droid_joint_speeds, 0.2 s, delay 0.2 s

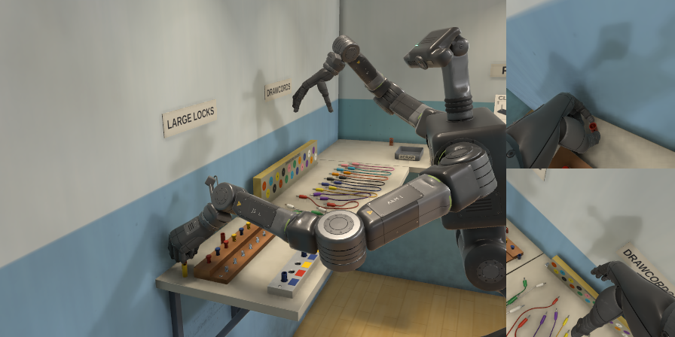R joints 118 60 -64 106 -96 102 -137, 480 -293 325, 0 0 -100, 100 0 0, 96, tips 15 -12 123, 21 106 124, 4 106 125, -13 107 122, -28 104 102. L joints 78 39 -63 73 42 -62 80, 725 277 31, 26 -33 -91, -79 -61 0, 8, tips 15 -30 124, 15 -64 126, 7 -43 74, -10 -40 66, -21 -39 59. Torso joints 178. Base. Camera 224 1294 583, 28 -92 -28, -96 -28 -4

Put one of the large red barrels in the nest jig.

[0.00, 0.00, 0.00, 0.00, 0.00, 0.00, 0.00, 0.00, 0.000, 0.000, 0.000, 0.000, 0.000, 0.000, 0.000, 0.000, 0.000, 0.000, 0.000, 0.000, 0.000, 0.000, 0.000, 0.03, 0.01, 0.01, 0.01, 0.02, -0.04, -0.02, 1.00, 0.001, -0.016, 0.000, 0.001, 0.017, 0.001, 0.000, 0.000, 0.000, 0.000, 0.000, 0.000, 0.000, 0.000, 0.000, 0.000, 0.000, 0.000, 0.00]
